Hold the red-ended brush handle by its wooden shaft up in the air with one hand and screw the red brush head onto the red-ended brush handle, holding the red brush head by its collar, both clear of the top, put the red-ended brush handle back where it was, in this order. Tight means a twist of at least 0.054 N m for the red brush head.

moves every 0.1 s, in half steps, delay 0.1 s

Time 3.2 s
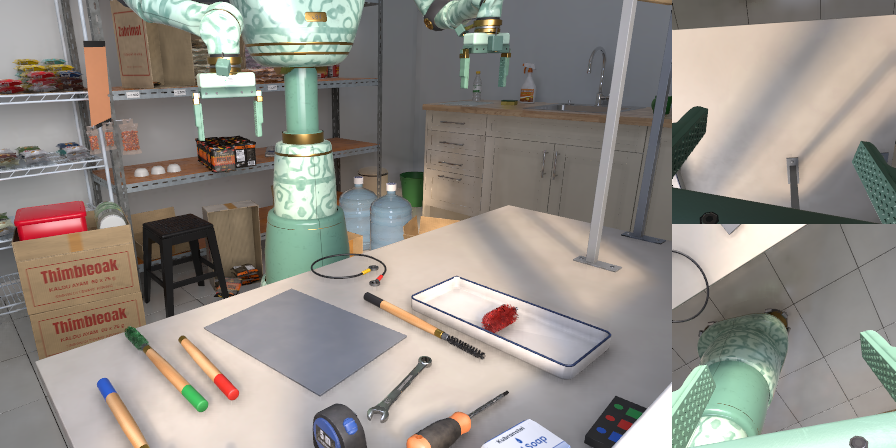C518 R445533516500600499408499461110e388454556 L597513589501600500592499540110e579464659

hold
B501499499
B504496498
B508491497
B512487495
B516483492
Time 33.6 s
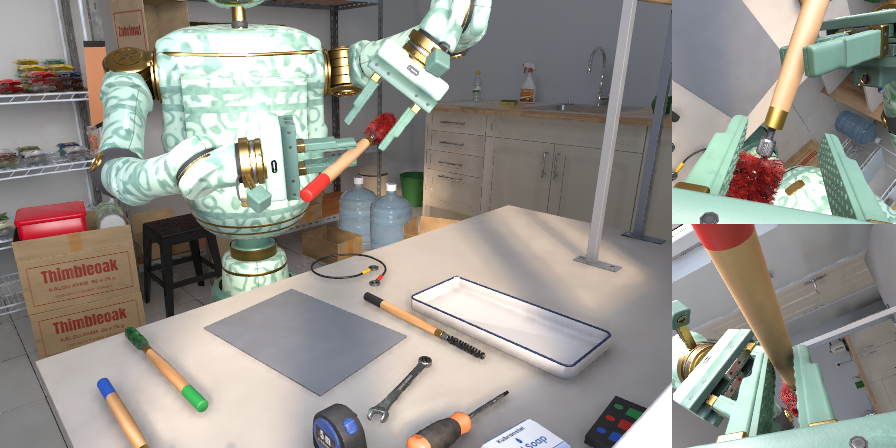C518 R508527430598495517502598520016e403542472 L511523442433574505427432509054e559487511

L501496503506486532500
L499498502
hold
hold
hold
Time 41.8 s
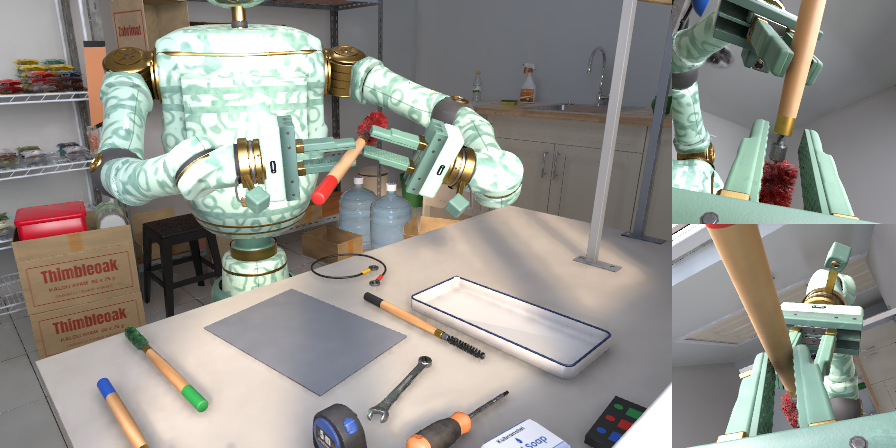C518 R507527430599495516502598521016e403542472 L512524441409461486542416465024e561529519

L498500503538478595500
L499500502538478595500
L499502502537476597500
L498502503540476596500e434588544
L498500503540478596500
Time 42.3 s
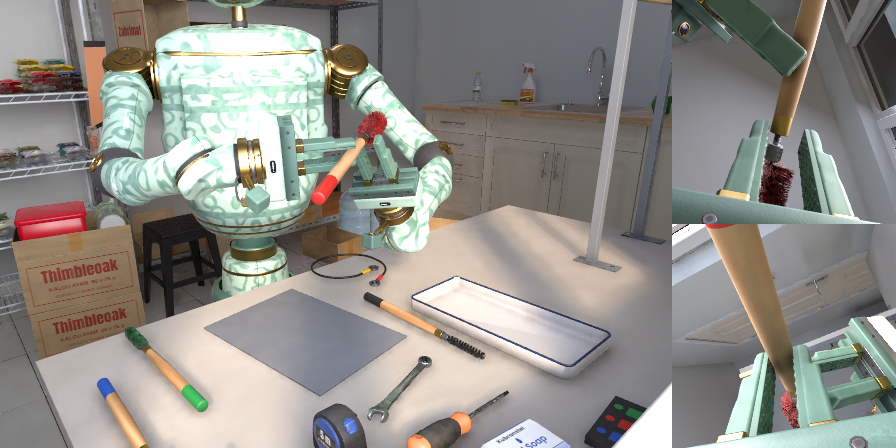C518 R507527430599494516502598521016e403542472 L512524441475416451593495462024e553554533

L498498503538478595500
R499500502 L498498503538478595500e370568510
L499500506533482581500
L499500506525488559500
L500498504514492534500
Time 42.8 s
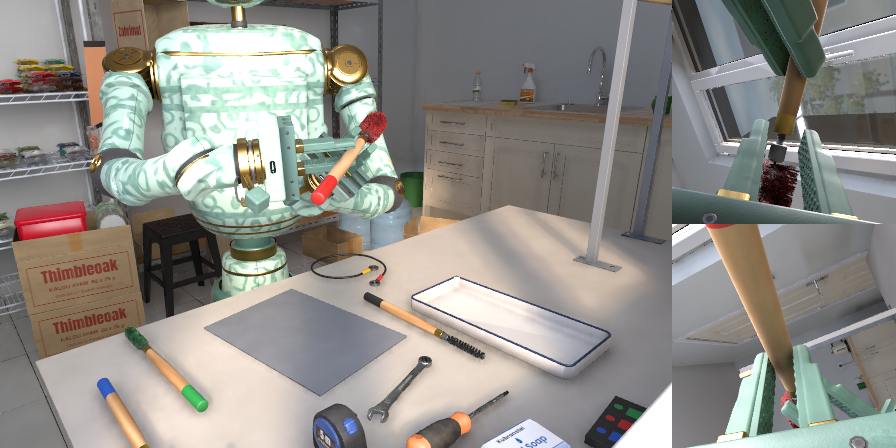C518 R507527430599494516502598521016e403542472 L512524442549449429565575491024e525572538

hold
hold
hold
L499498502500496500500
L498496503500492500485
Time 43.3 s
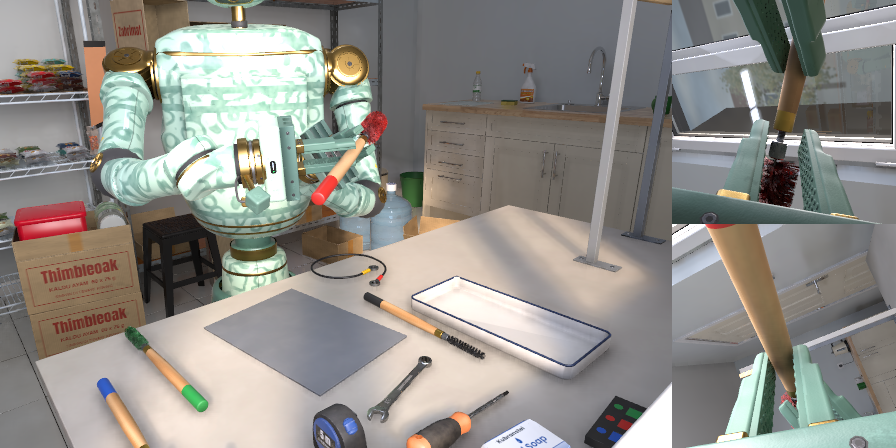C518 R507527430599494516502598521016e403542472 L512524442558462428553585498024e517574538

L498496503500494500500
hold
L501498503500498500496
hold
hold
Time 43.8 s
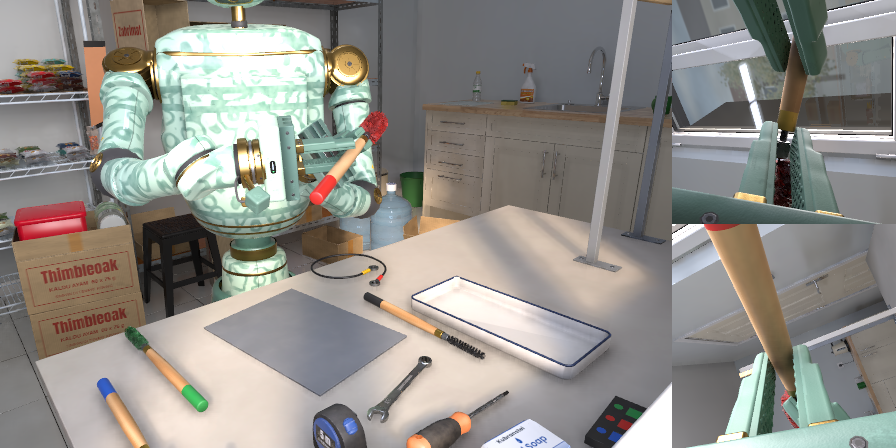C518 R507527430599494516502598521016e403542472 L512524443561462430553585501012e514574537

L500498500496504488500
L502498501489506475500
L502498501484508460500
L502498501482510449500
L502498501480512444500
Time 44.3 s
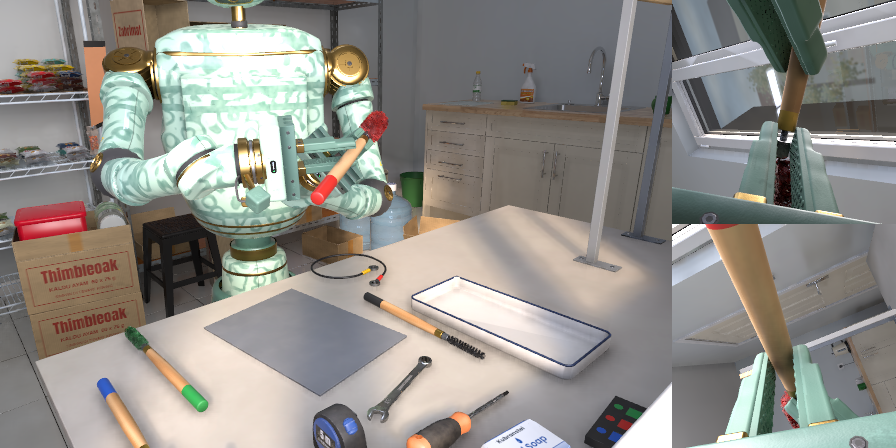C518 R507527430599494515502598521016e403542472 L512523443550448431567574493011e523572538

L503498499480512444500
L503498499480512444500
L502498501480512444500e573452488
L500498500480512444500
L500498500480512444500
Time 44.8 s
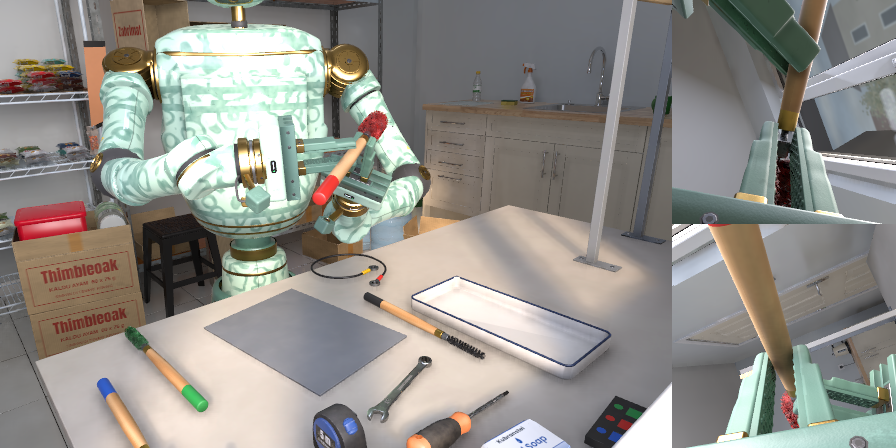C518 R507527430599494515502598521015e403542472 L512524443507421439592528474011e545563538

L500498500480510444500
L500498500480510444500
L500496500480512444500
L500496500480512444500
L500498500480512444500
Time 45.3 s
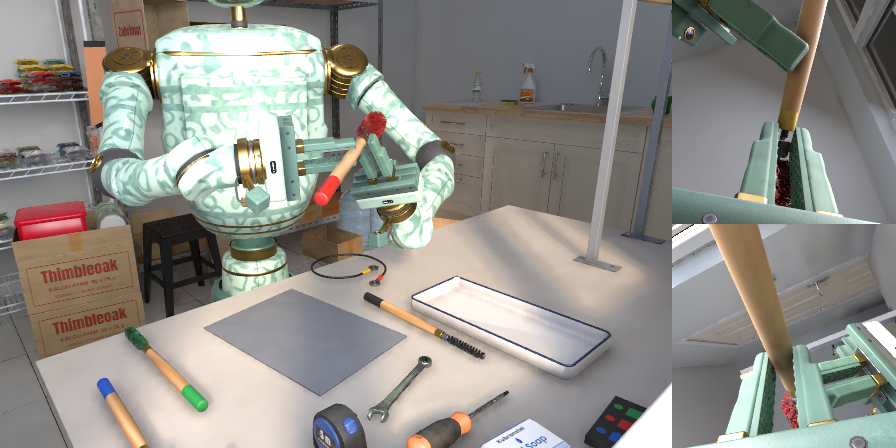C518 R507527430599494515503598521015e403543472 L512524442453422458587467463011e559546531

L500498500480512444500
L500498500482510445500e522440471
L500498500481510446500
L500498500480512444500
L498498499480512444500
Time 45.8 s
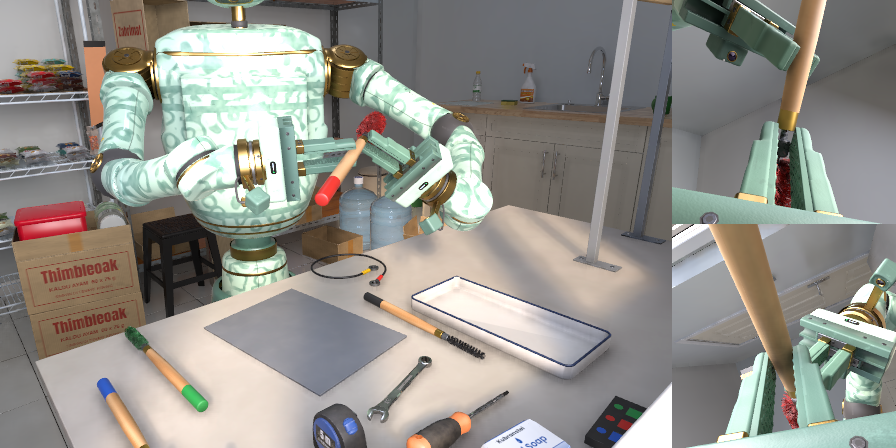C518 R507527430599494515503598521015e403543472 L512524442418448475558426465011e564534526

L498498499482510445500
L500498500482510445500
L500496500480512444500
L500498500480512444500
L498498499482510445500
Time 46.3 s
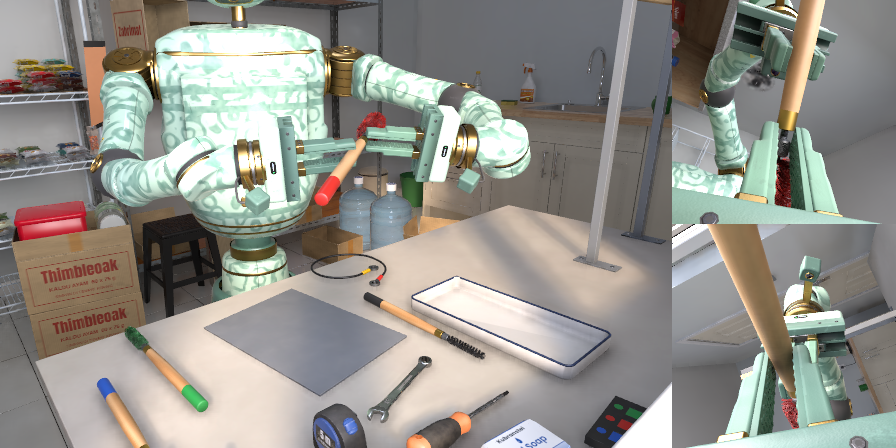C518 R507527430599494515503598521015e403543472 L512524442401494491508403476011e565518519

L500498500483510443500
L499498502483512443500
L499498502483512443500
L497498501480512444500
L497496501480512444500e490432494
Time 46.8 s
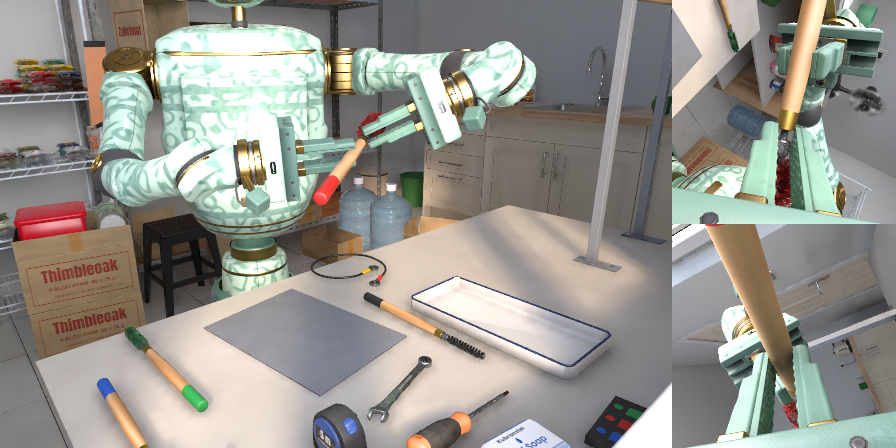C518 R507527430599494516503598521015e403543472 L512524442411545498455411494011e565501516

L497496501483512443500
L497496501485512444500
L497498501484512446500
L498498503482512445500
L498498503483512443500
